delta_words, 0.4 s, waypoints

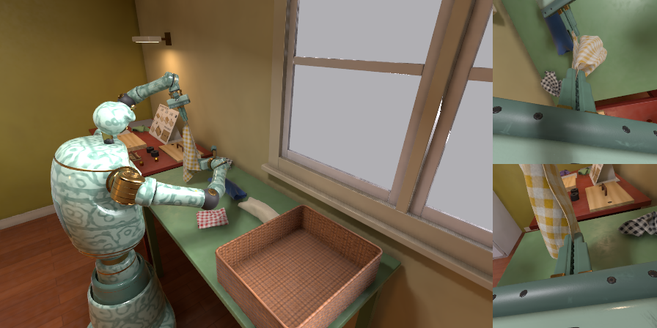R -264 629 1381, -64 19 75, 76 1 65, 2. L -337 394 1417, 27 96 -7, -96 27 -4, 2. Base. Camera 819, 0 43 90, 100 0 0

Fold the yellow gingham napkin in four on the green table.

R up 12 near 30 tipnear 4 cw 1 tipright 4 close 2 L left 17 down 3 away 1 tipaway 9 cw 15 close 2 B500500500
